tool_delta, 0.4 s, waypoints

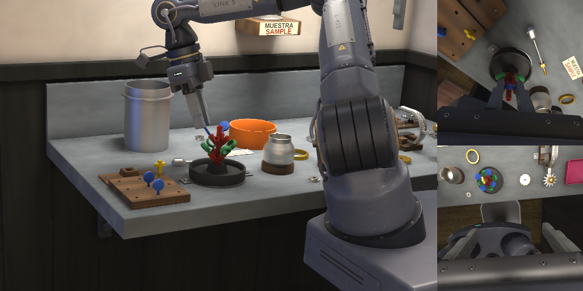R 415 171 1458, 0 100 0, 89 0 46, 110. L -13 383 1404, 30 95 -11, 29 1 96, 20. Base. Camera 499, 2 29 96, 100 -6 0

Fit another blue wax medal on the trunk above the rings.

R500501500500500500500 L496499514501501500480 B500500500
